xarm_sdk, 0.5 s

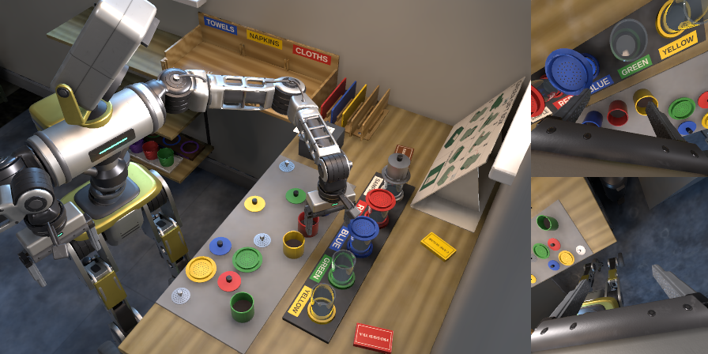R 287 -227 348, 0 0 -100, 0 -100 0, 110. L 482 345 132, 0 0 -100, -43 -90 0, 97. Base. Camera 994 -350 1209, -50 47 -73, 69 72 -2
right.set_servo_cartesian([286.9, -227.3, 348.1, 180.0, 0.1, 0.0])
right.set_gripper_position(850)
left.set_servo_cartesian([482.2, 344.9, 132.0, -179.8, -0.1, -25.5])
left.set_gripper_position(746)
base.move(0.0, 0.0, 0.0)

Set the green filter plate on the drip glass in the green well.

right.set_servo_cartesian([287.4, -227.5, 348.3, 180.0, 0.0, 0.0])
left.set_servo_cartesian([408.9, 245.9, 104.8, -179.9, 0.2, -27.1])
base.move(-0.1, 0.0, 0.0)
